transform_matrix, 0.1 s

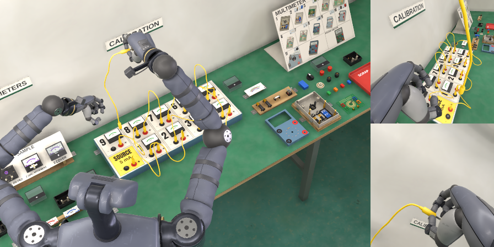R 604 -65 677, 49 43 -75, 72 28 63, 0, tips 18 37 105, 19 56 107, 7 45 63, -11 43 56, -22 42 51. L 596 76 361, -13 -48 -87, -96 27 0, 11, tips 18 -28 107, 18 -66 108, 6 -44 74, -10 -40 66, -21 -39 59. Base. Camera -707 -281 1894, 63 3 -78, -4 -100 -6
right matrix: -0.488 0.720 0.494 0.604 0.855 0.282 0.434 -0.065 0.173 0.635 -0.753 0.677; gripper: 0.000; thumb: 0.018 0.037 0.105; index: 0.019 0.056 0.107; middle: 0.007 0.045 0.063; ring: -0.011 0.043 0.056; little: -0.022 0.042 0.051
left matrix: -0.235 -0.963 -0.134 0.596 -0.835 0.270 -0.479 0.076 0.498 -0.001 -0.867 0.361; gripper: 0.011; thumb: 0.018 -0.028 0.107; index: 0.018 -0.066 0.108; middle: 0.006 -0.044 0.074; ring: -0.010 -0.040 0.066; little: -0.021 -0.039 0.059
base: 0.000 0.000 0.000

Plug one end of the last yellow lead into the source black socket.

right thumb: 0.020 0.054 0.095; index: 0.023 0.037 0.092; ring: -0.011 0.043 0.055; little: -0.021 0.041 0.051
left matrix: -0.235 -0.963 -0.134 0.596 -0.835 0.271 -0.479 0.076 0.497 -0.001 -0.868 0.361; gripper: 0.012; thumb: 0.017 -0.028 0.106; index: 0.018 -0.066 0.107; little: -0.021 -0.039 0.060
